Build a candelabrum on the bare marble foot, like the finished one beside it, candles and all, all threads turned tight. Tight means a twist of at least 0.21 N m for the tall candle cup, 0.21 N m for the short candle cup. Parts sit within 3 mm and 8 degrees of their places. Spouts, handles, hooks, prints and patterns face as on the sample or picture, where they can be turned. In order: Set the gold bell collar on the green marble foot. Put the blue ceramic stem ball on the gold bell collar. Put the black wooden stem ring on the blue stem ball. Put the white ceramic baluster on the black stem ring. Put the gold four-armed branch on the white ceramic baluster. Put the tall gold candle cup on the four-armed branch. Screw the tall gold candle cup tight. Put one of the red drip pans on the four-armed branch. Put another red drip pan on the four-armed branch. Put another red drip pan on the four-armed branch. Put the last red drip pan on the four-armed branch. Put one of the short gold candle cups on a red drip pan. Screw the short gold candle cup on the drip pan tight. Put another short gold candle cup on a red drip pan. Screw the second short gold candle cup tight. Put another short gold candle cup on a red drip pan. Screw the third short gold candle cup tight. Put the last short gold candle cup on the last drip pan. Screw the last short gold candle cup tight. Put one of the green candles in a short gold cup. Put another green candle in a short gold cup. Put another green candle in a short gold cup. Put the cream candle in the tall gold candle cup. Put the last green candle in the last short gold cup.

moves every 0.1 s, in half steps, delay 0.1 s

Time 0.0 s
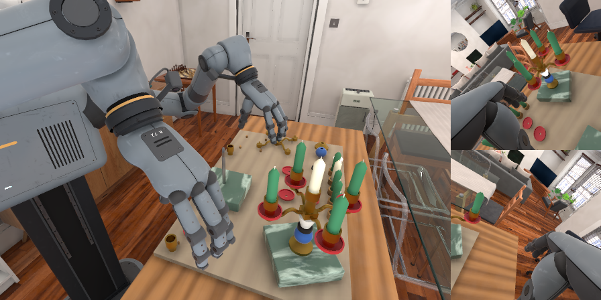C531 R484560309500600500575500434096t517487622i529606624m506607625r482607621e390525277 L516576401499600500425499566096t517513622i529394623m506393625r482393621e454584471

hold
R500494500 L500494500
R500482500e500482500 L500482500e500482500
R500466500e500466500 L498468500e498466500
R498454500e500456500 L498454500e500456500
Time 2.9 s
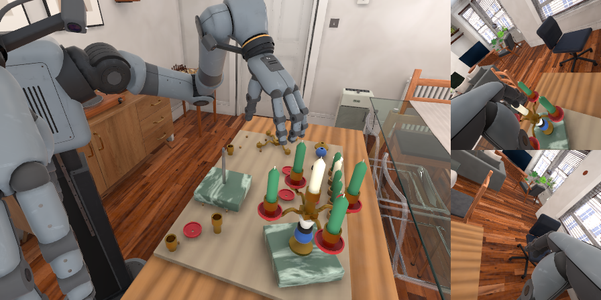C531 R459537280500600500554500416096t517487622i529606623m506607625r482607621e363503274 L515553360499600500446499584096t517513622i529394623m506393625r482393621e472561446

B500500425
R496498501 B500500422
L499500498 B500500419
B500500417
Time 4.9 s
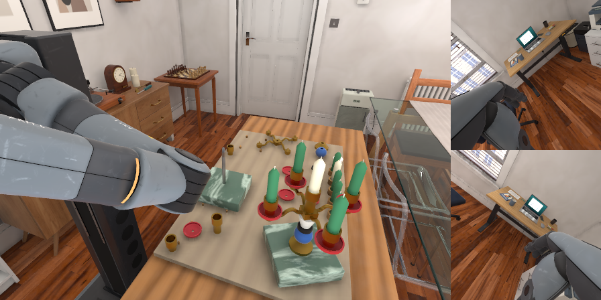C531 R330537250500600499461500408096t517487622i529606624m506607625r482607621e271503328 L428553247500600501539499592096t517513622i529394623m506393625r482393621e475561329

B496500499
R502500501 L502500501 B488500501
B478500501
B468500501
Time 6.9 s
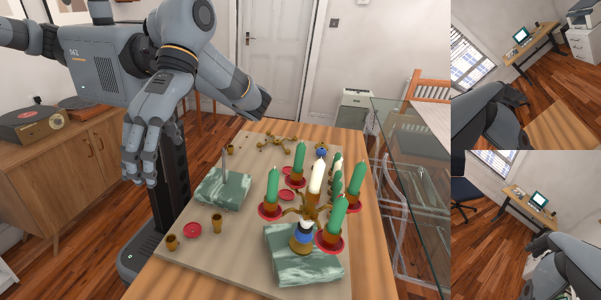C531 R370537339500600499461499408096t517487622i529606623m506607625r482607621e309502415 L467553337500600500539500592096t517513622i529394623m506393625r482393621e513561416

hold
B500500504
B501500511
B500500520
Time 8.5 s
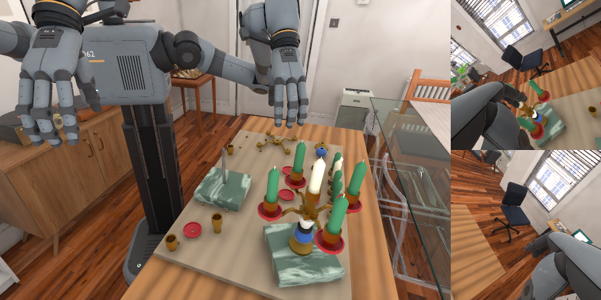C531 R441537341500600500510500401096t517487622i529606623m506607625r482607621e348502382 L528553387499600501490499599096t517513622i529394623m506393625r482393621e528561476

B500500583
B500500583
B500500582
B500500580
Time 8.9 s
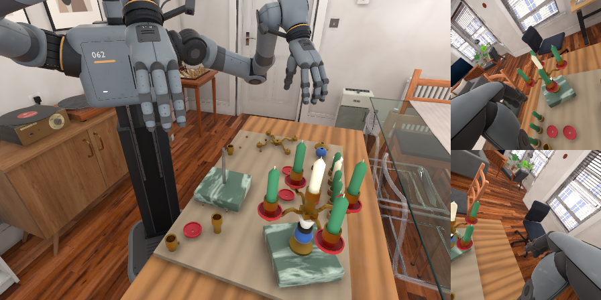C531 R474537354500600500535500406096t517487622i529606623m506607625r482607621e373502370 L546553420499600501465499594096t517513622i529394623m506393625r482393621e524561507

B500500577
B500500574
B500500570
B500500564
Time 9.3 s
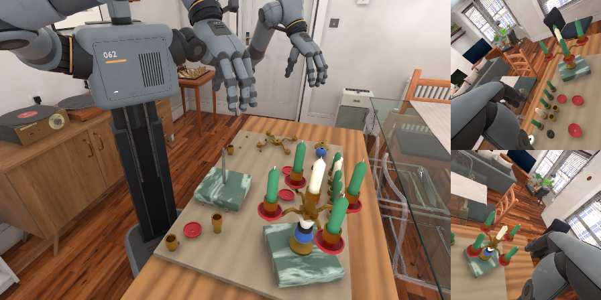C531 R500537373500600500556500417096t517487622i529606623m506607625r482607621e399502366 L555553454499600500444499583096t517513622i529394623m506393625r482393621e513561534

B500500558
L498498498 B500500552
B500500546
B500500539
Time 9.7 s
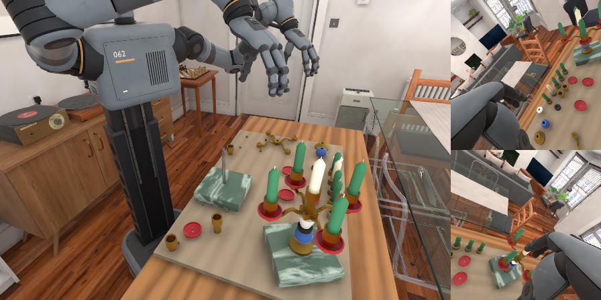C531 R517537391500600500569500428096t517487622i529606623m506607625r482607621e419502366 L557553480499600500431499572096t517513622i529394623m506393625r482393621e501561552

R498500498 L498500498 B500500531
B500500523
L501500496 B500500515
R497500495 B500500507
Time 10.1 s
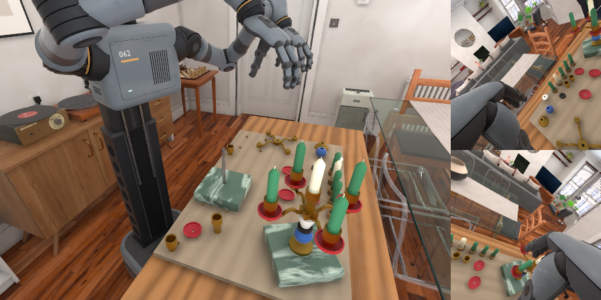C531 R524537401500600500575499434096t517487622i529606623m506607625r482607621e430502368 L556553494499600500425499566096t517513622i529394623m506393625r482393621e493561562

L499498496
hold
hold
hold
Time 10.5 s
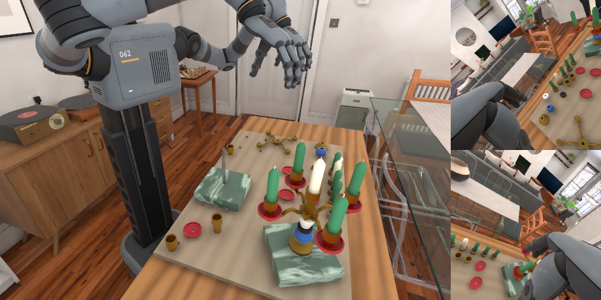C531 R524537401500600500576500435096t517487622i529606623m506607625r482607621e431502368 L556553494499600500424499565096t517513622i529394623m506393625r482393621e492561563

hold
E496501
E476504
E445509
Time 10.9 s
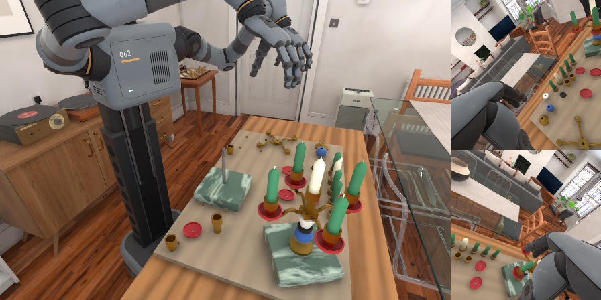C531 R524537402500600500576500435096t517487622i529606623m506607625r482607621e431502368 L556553494499600500424499565096t517513622i529394623m506393625r482393621e492561563

E413514
E393517
E392517
E410514
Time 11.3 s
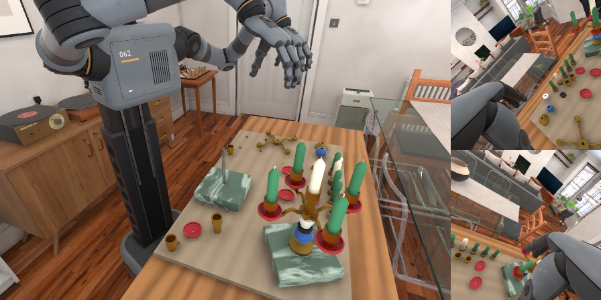C531 R524537401500600500576500435096t517487622i529606623m506607625r482607621e431502368 L556553494499600500424499566096t517513622i529394623m506393625r482393621e492561563

E443509
hold
hold
hold
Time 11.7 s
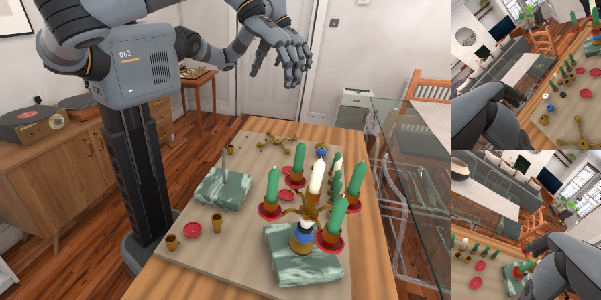C531 R524537401500600500576500435096t517487622i529606623m506607625r482607621e431502368 L556553494499600500424499566096t517513622i529394623m506393625r482393621e492561563

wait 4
L501500497
L501500493501502497500
L504500487502504495500
L508502480505506493500
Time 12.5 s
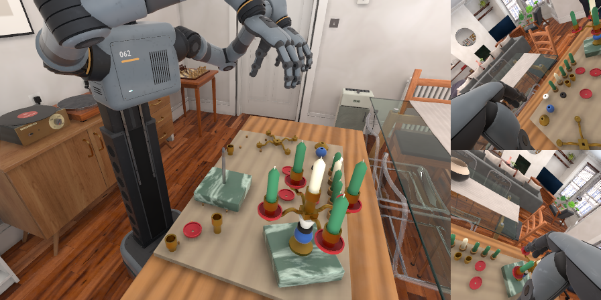C531 R524537402500600500576500435096t517487622i529606623m506607625r482607621e431502368 L556553493500600500425500566096t517513622i529394623m506393625r482393621e493561563

L511502472506508490500
L511504465507510487500
L512504458508512485500e520490490
L512504453511516481500e521488489
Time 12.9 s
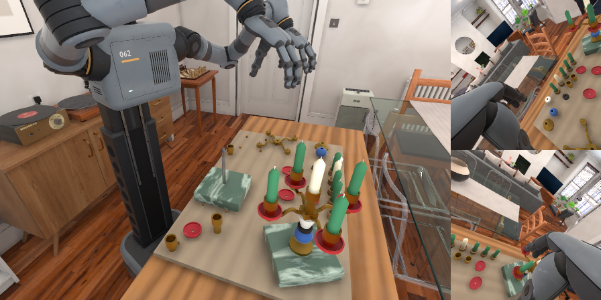C531 R524537402500600500576499435096t517487622i529606623m506607625r482607621e431502368 L558554488507600505429502570096t517513622i529394623m506393625r482393621e495558562

L514506448511518478500e521484492
L513508442512520476500e522478491
L510510441514522475500e522476491
L509512439516524474500e525472487
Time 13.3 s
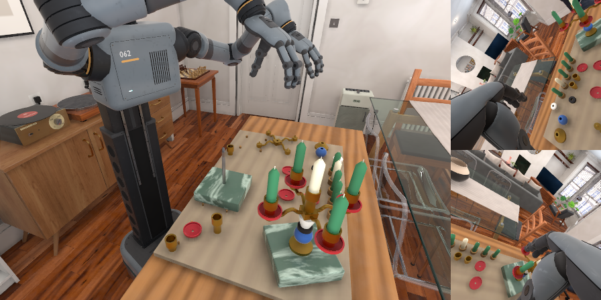C531 R524537402500600500576499435096t517487622i529606623m506607625r482607621e431502368 L562555476524596512440505580096t517513622i529394623m506393625r482393621e501554560

L506514436519528470500
L503516436519532468500
L499520437519534468500
L497524441521536467500
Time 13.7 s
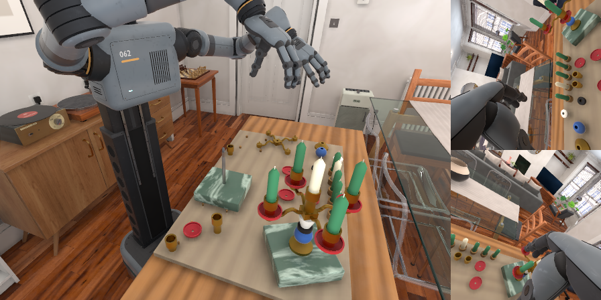C531 R524537401500600500576499435096t517487622i529606623m506607625r482607621e431502368 L564558463547587517459504591096t517513622i529394623m506393625r482393621e506546557

L494528445523538466500e514460493
L491532451525540465500e513454491
L485536458527542464500e511452495
L482542469528544468500e504450498
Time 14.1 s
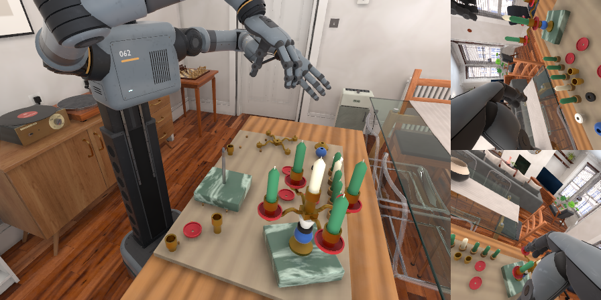C531 R524537401500600500576499435096t517487622i529606623m506607625r482607621e431502368 L564563451572568515486494599096t517513622i529394623m506393625r482393621e510536555

L480548479529544469500e501446497
L478552489532546470500e497444499
L481538494532550466500e492442502
L489492479528562450500e487442502
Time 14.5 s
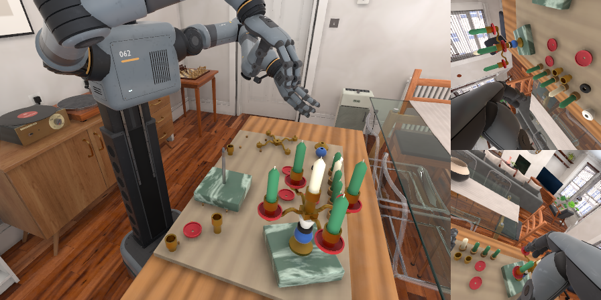C531 R524537401500600500576499435096t517487622i529606623m506607625r482607621e431502368 L560573445589547500515471595096t517513622i529394623m506393625r482393621e510525554

L493438456526572433500e487444497
L486418451528576423500e485448497
L475428459532574421500
L468450476540572424500
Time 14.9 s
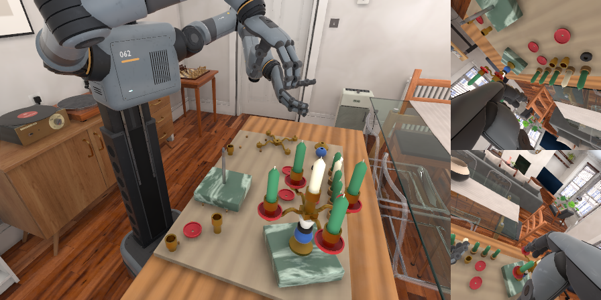C531 R524537402500600500576500435096t517487622i529606623m506607625r482607621e431503368 L558562436591506458537439570096t517513622i529394623m506393625r482393621e508513553

L466470490545568425500
L471486504549564425500
L474502511555562423500
L468516512558566421500
